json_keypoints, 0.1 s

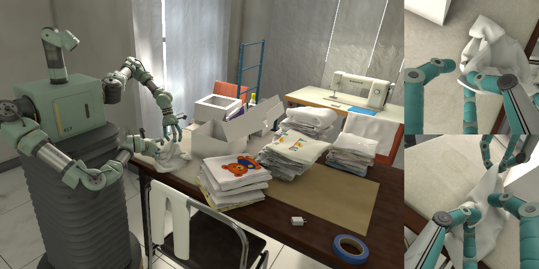R 188 361 850, -22 82 -53, 96 29 5, 22, tips 0 7 139, 30 17 147, -16 5 145. L 184 501 844, 44 -15 -89, 74 -50 45, 17, tips 0 1 142, 29 -17 147, -11 -10 146. Camera 1110 -545 1554, -52 74 -43, 81 59 3
{"right": {"points": [214.4, 262.8, 913.7, 168.0, 355.0, 849.0, 208.5, 367.3, 851.3], "thumb": [0.0, 6.7, 138.7], "index": [29.5, 16.7, 146.6], "middle": [-16.3, 4.9, 145.0]}, "left": {"points": [131.3, 518.6, 950.4, 197.9, 491.2, 852.6, 170.5, 509.8, 835.8], "thumb": [0.0, 0.9, 142.0], "index": [28.9, -16.9, 146.7], "middle": [-11.4, -10.2, 146.0]}}

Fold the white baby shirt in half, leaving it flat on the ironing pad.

{"right": {"points": [184.1, 265.9, 882.7, 140.7, 359.9, 820.5, 167.3, 367.9, 820.3], "thumb": [0.0, 7.4, 138.2], "index": [29.0, 16.9, 146.7], "middle": [-9.3, 2.3, 142.1]}, "left": {"points": [92.3, 527.4, 916.4, 157.3, 497.9, 819.3, 141.3, 509.1, 807.9], "thumb": [0.0, -3.4, 139.5], "index": [29.1, -17.4, 146.7], "middle": [-3.5, -1.9, 141.0]}}
